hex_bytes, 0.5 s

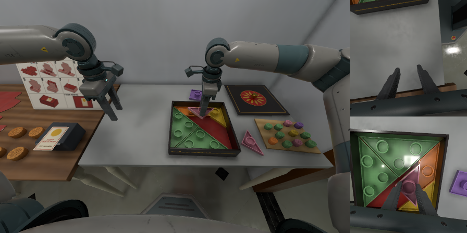R 132 405 397, -1 100 0, 13 0 99, 40. L -247 358 335, 0 100 0, -4 0 -100, 49. Base. Camera 1289, 0 75 66, 100 0 0

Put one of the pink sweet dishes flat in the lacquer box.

8027FDA45800800800CDD8008008008008008009DD800800800
